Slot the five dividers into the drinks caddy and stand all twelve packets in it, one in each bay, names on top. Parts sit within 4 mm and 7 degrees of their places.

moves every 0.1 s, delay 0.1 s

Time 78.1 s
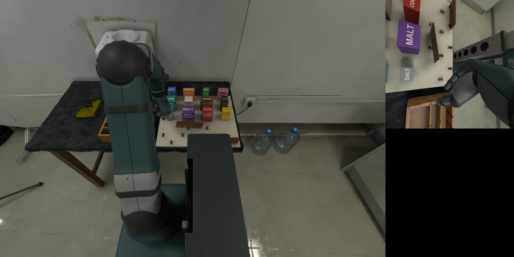C552 R463657392458588523557545431016t515511625i520541614m505542613e469548324 E410552

R543500497495525496500
R543500497495526496500
R543500498495525496500
R542500498495525496500
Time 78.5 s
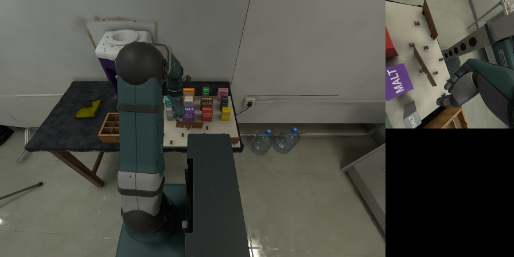C552 R484657391474592530529537412016t515511625i520541614m505542613e477550325 E410552

R537500499495522496500
R529500499496517497500
R516500499498510498500
R504500500499504499500
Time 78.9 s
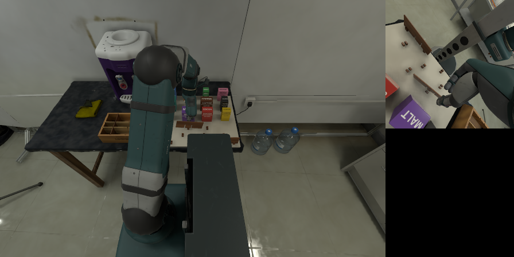C552 R497657391485594530507531405016t515511625i520541614m505542613e483552328 E410552

hold
hold
hold
hold
R500511500
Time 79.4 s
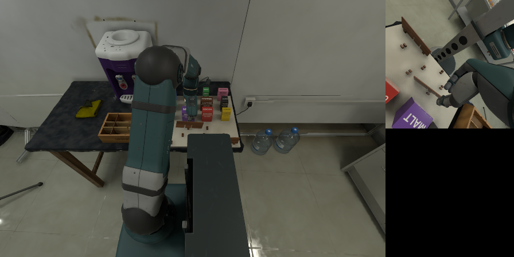C552 R497657391486594530507531405016t515511625i520541614m505542613e483552328 E410552

R500522500
R500530499
R500533499
R500531500
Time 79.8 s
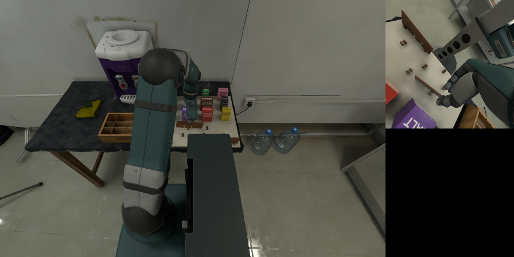C552 R497667391486594530507531405016t515511625i520541614m505542613e484557333 E410552

R500526501501499500500
R499520502
R499514503
R499507503
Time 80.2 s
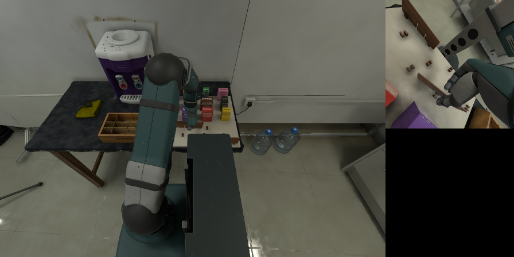C552 R497676391485594530508531405016t515511625i520541614m505542613e484560336 E410552

R500502501
hold
hold
R500500500
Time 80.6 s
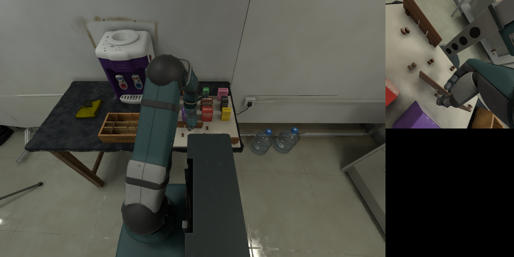C552 R497678392486594530508531405016t515511625i520541614m505542613e484562337 E410552

hold
Rt498508500
hold
Rt498508500
Rt500507500
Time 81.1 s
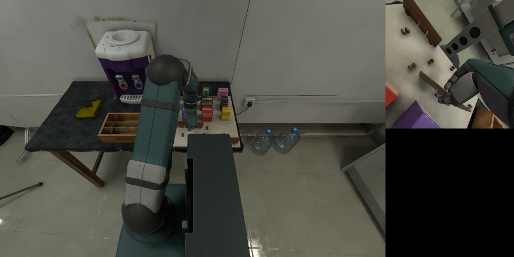C552 R497678392486594530508531405010t513517625i520541614m505542613e485562337 E410552

Rt500507500
Rt501507500
Rt501507500
Rt501507499
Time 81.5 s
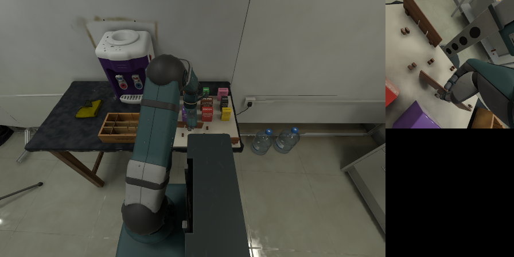C552 R497678392486594530508531405001t514526625i520541614m505542613e485562337 E410552

Rt501507499
Rt501507499
Rt501505500
hold
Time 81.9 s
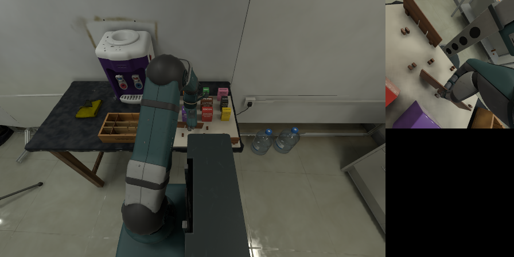C552 R497678392486594530508531405000t514528625i519542614m505542614e485562337 E410552

hold
Rt500506500
Rt501507499
hold
R500499500
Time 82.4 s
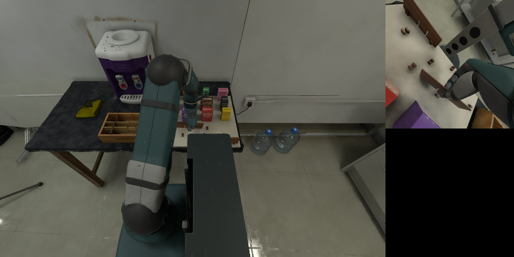C552 R497678392486594530508532405000t514529626i519542614m505543614e485562337 E410552

R500494500
R500488500
R500480500
R500472500
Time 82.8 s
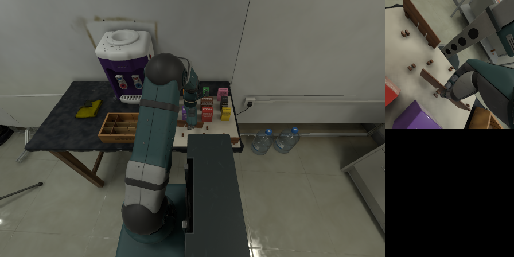C552 R497673392486594530508531405000t514529626i519542615m505543614e484559335 E410552

R500463500
R500458500
R500460501
R500467501
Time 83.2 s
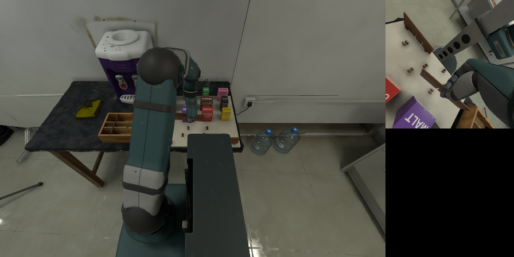C552 R497657392486594530508532405000t514529626i519542615m505543614e483553328 E410552

R500481500
hold
R500500500
hold
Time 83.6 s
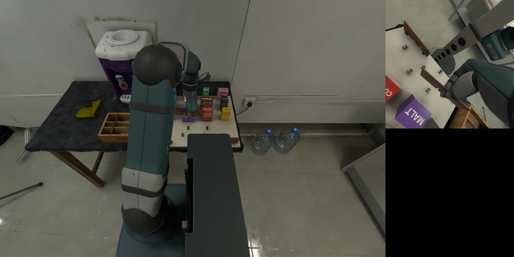C552 R497652392486594530508532405000t514529626i519542615m505543614e482551326 E410552

R498500500500499500500
R486500500502493501500
R473500501505486502500
R461500501507480503500
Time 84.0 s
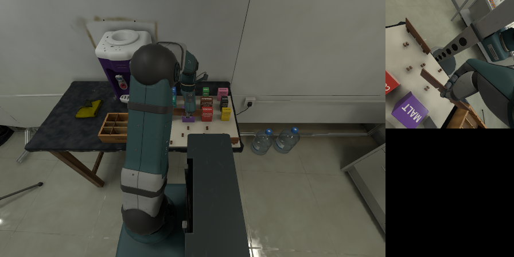C552 R491652393481593532517535408000t514529626i519542615m505543614e479550325 E410552

R455500501508476503500
R453500501509474503500
R452500501509473503500
R453500502508474503500
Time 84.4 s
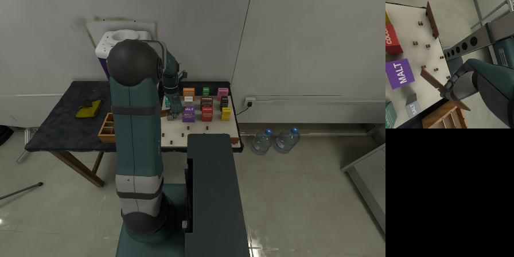C552 R473652393467588533543545422000t514529626i519542615m505543614e473546321 E410552

R454500503508474503500
R454501503508474503500
R453500502508474503500
R453500502508474502500
